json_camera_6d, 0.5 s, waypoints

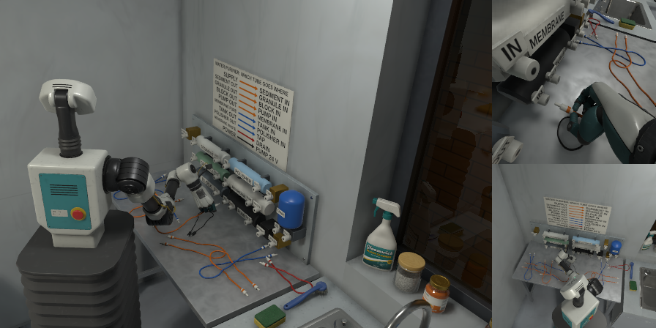R -160 212 2068, 20 65 74, 53 56 -63, 0, tips 17 37 106, 19 54 108, 6 45 63, -10 43 56, -22 42 51. Base. Camera 1970, 5 -90 -44
{"arm": {"position": [-0.160, 0.212, 2.068], "rotation": [0.825, -0.515, 0.232, 0.530, 0.564, -0.633], "gripper": 0.000, "thumb": [0.017, 0.037, 0.106], "index": [0.019, 0.054, 0.108], "middle": [0.006, 0.045, 0.063], "ring": [-0.010, 0.043, 0.056], "little": [-0.022, 0.042, 0.051]}, "base": [0.000, 0.000, 0.000]}

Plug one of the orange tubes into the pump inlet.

{"arm": {"position": [-0.145, 0.208, 2.077], "rotation": [0.826, -0.515, 0.232, 0.530, 0.565, -0.633], "gripper": 0.000, "thumb": [0.018, 0.042, 0.104], "index": [0.019, 0.048, 0.105], "middle": [0.006, 0.044, 0.063], "ring": [-0.010, 0.044, 0.056], "little": [-0.021, 0.042, 0.051]}, "base": [0.000, 0.000, 0.000]}
